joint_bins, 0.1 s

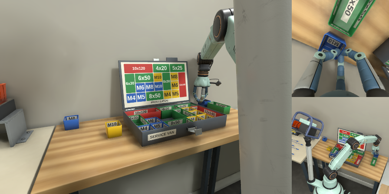R joints 31 37 67 6 67 -123, 509 -310 43, 0 1 -100, 0 100 1, 1, tips 0 -9 146, 6 5 146, -7 5 145. Torso joints 162. Base. Camera -134 351 268, 89 -40 -23, -41 -91 0

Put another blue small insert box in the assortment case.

128 126 124 128 134 128 31 128 128 128 128 128 128 127 128 129 128 128 128 128
